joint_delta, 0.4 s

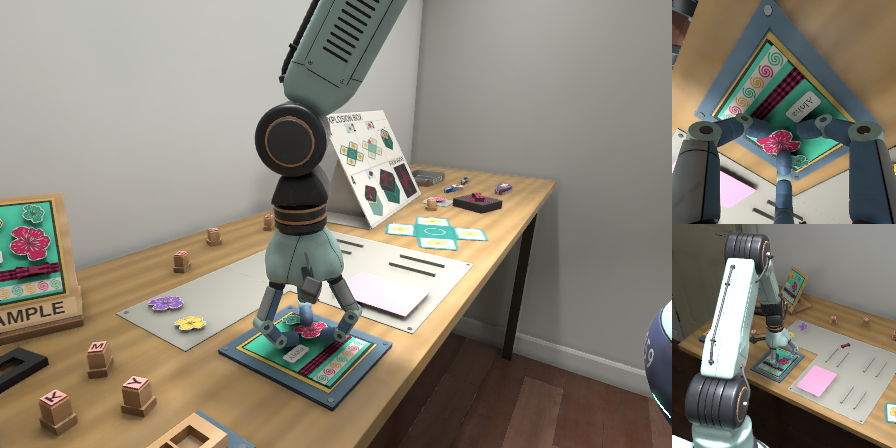R joints -13 42 103 -9 31 18, 459 99 11, -3 -6 -100, 100 6 -4, 34, tips 0 -24 133, 21 12 133, -23 13 134. Torso joints 285. Base. Camera 247 502 308, 38 -87 -31, -91 -41 2

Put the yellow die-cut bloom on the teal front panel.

R500486502505512495499t500499500i500500500m501499499 B500500500
